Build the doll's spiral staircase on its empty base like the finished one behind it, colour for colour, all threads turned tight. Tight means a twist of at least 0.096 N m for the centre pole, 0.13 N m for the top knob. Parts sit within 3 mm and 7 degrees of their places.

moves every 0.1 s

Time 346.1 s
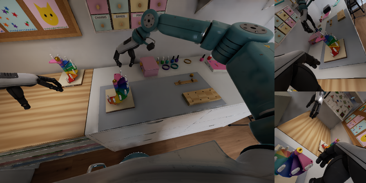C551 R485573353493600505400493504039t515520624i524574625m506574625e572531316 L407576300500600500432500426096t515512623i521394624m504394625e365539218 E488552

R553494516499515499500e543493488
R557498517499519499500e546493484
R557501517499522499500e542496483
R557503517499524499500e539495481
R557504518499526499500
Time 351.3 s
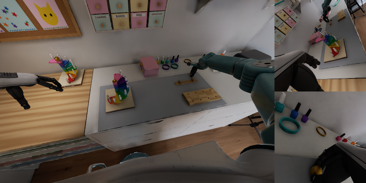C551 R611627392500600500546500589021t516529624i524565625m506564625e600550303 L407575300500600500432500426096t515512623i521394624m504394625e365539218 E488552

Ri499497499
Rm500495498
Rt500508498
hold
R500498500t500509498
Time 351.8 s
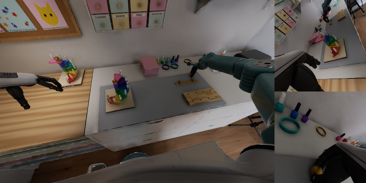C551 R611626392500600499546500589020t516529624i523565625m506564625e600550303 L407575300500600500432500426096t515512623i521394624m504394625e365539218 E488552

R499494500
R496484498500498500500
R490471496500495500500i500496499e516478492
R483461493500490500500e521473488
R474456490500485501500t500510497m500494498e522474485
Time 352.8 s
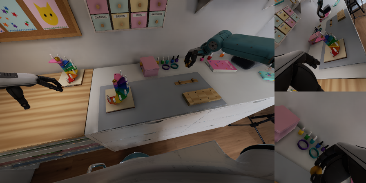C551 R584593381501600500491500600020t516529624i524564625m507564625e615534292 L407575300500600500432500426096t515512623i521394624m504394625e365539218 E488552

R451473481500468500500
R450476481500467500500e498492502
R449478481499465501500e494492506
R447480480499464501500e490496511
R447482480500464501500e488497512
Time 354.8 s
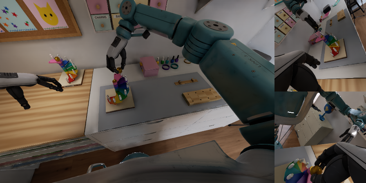C551 R475571339500600500429500429020t516529624i524564625m507564625e547530316 L407575300500600500432500426096t515512623i521394624m504394625e365540218 E488552

R473504489501493500500e468502495
R479506492500496501500e478503495
R486510495500498501500
R492511498
R497509499
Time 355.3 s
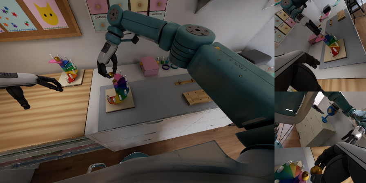C551 R467576335500600500433500425020t516529624i524564625m507564625e536532313 L407575300500600500432500426096t515512623i521394624m504394625e365540218 E488552

R499506499
R500503500
hold
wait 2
R501500500
R503502500501500500500
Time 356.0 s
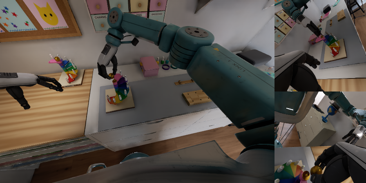C551 R467577335500600501433500425020t516529624i524564625m507564625e536533313 L407575300500600500432500426096t515512623i521394624m504394625e365540218 E488552

R505504500502500501500
R506505500
R505505500501500501500
R503505500
R501505500
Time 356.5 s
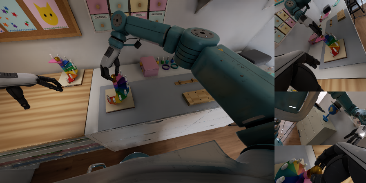C551 R469580335498600503433501425020t516529624i524564625m507564625e541534315 L407575300500600500432500426096t515512623i521394624m504394625e365540218 E488552

R501505500
R500505500
R500504500
R500502500
R500501500m499493497
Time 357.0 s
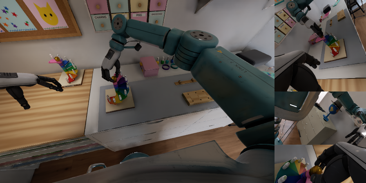C551 R469582335498600503433501426020t516529624i524564625m507564625e541535315 L407575300500600500432500426096t515512623i521394624m504394625e365540218 E488552

hold
hold
hold
R500501500
R500501500499501499500
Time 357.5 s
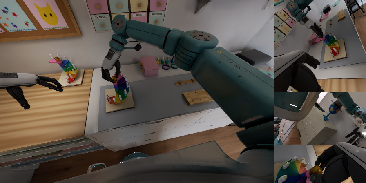C551 R469582335498600503433501426020t516529624i524564625m506564625e541536315 L407575300500600500432500426096t515512623i521394624m504394625e365540218 E488552

R500502501498502499500
R499502501498506499500
R500502500499517499500
R500501500500529500500e535494506
R500501501500540500500
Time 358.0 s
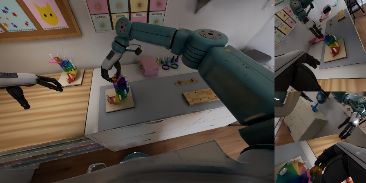C551 R469583335500600501413501450019t516529624i524564625m506564625e548535316 L407575300500600500432500426096t515512623i521394624m504394625e365540218 E488552

R500500500500547500500
R500500500500546501500e532471498
R500501500499542501500e516461495
R500500500499539501500
R500500500500538501500
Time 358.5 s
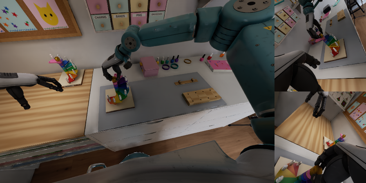C551 R469583335501600501402501520019t516529624i524564625m506564625e561519315 L407575300500600500432500426096t515512623i521394624m504394625e365540218 E488552

R500500500500536500500e488466490
R500501499499538500500e488490497
R499501500499543500500e486504501
R499500501500547501500
R499500500500550500500
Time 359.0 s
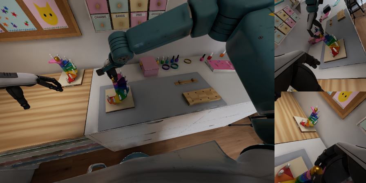C551 R469583335501600500448501586019t515530624i524564625m506564625e553511312 L407575300500600500432500426096t515512623i521394624m504394625e365540218 E488552

R499500500500552500500
R499500501500552500500e456500491
R499500501501552500500e458513493
R498500500501552500500e461534498 Le500500499
R499500500500551500500e463547498
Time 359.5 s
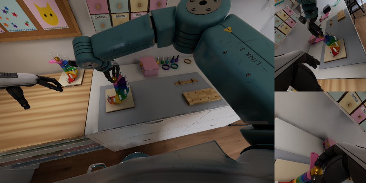C551 R469583335500600500531500595019t514529624i524563625m506564625e532517310 L407575300500600500432500426096t515512623i521394624m504394625e365540218 E488552

R500501501499549500500
R500501500499544500500
R499500500500532500500
R500501500500519500500
R500500500500509500500
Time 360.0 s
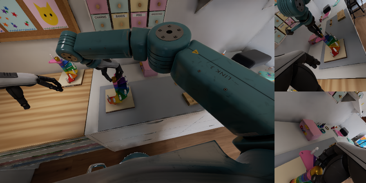C551 R469583335500600500584500554019t514529624i524563625m506564625e518529304 L407575300500600500432500426096t515512623i521394624m504394625e365540218 E488552

hold
hold
R500501500500499500500t502509498m500494498
Rt501504499i500499500m500498499
R500501500500499500500t500499500i500501500m500501500
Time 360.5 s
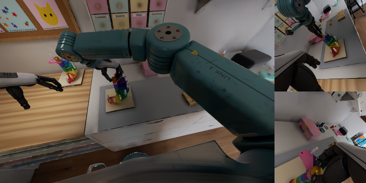C551 R469583335500600500584500554020t515529624i524564625m506564625e517529304 L407575300500600500432500426096t515512623i521394624m504394625e365540218 E488552

R500501500500498500500m500501500
R500501500500497500500t500498500i500502500m500502500
R500501500500492500500t500498500i500503500m500502500
R500500500500474500500t500495500i500505500m500505500
R500500500499455500500t500495500i500505500m500505500e538495519
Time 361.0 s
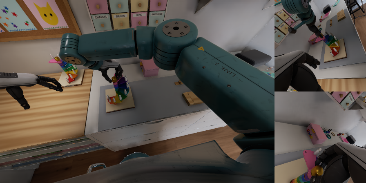C551 R469583335500600500566500575029t514525624i524568625m506568625e522528307 L407575300500600500432500426096t515512623i521394624m504394625e366540218 E488552

R501500500499446500500m500504500e546499521
R500500500500444501500
R499500500500444501500i500501500e550504515
R500499500500444500500
R500500499500444500500
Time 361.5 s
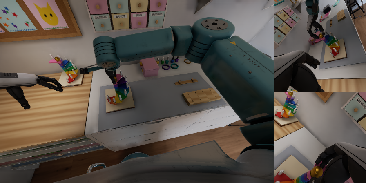C551 R469584335501600500470500595034t514522624i524571625m506571625e547529316 L407575300500600500432500426096t515512623i521394624m504394625e365540218 E488552

R500501500499445500500t501500500
R500500500499448500500e534507502
R500500500499451501500
R500500501500454501500
R500500501500456500500
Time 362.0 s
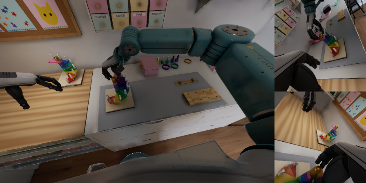C551 R469583335501600501406500534034t515522624i524571625m506571625e563533317 L407575300500600500432500426096t515512623i521394624m504394625e365540218 E488552

R500500501500456500500
R499500500500455500500
R500500500500453500500
R500500500500451500500
R500501500500448500500
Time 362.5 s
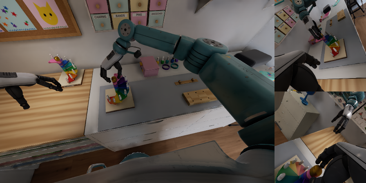C551 R469583335500600500413500451034t515522624i524571625m506571625e553541316 L407575300500600500432500426096t515512623i521394624m504394625e365540218 E488552

R499501499500458500500
R499500499500479500500
hold
hold
R500500500501500500500
